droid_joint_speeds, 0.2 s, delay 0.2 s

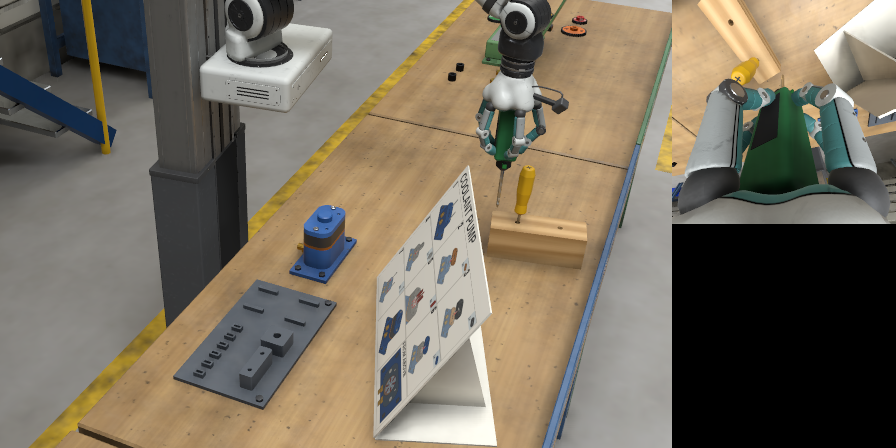R joints 19 33 85 0 63 151, 624 -195 262, -2 0 -100, -99 -17 2, 39, tips 0 -30 145, 26 -9 146, 15 21 145, -16 21 146, -25 -8 146. Torso joints 809. Base. Camera 714 -1675 1020, -23 81 -55, 96 29 3

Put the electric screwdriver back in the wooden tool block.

[-0.21, 0.59, -0.89, -0.01, 0.31, 0.33, 0.85, 0.000, 0.000, 0.000, 0.000, 0.000, 0.000, 0.007, -0.002, 0.001, 0.000, 0.000, 0.000, 0.000, 0.000, 0.000, 0.000, 0.000, 0.000, 0.00]
